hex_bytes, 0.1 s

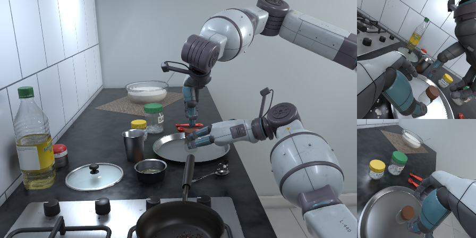R 37 335 1034, -1 100 0, 2 0 100, 67, tips 21 15 153, 34 102 155, 9 102 155. L 77 378 965, -47 45 76, 85 0 52, 79, tips 21 -9 153, 30 -108 155, 6 -108 155. Camera 1358, -1 31 95, 100 2 0

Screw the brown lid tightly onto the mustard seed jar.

80680172F80080080053E80080080080080080080080080081680079A800800800544800800800800800800800800800
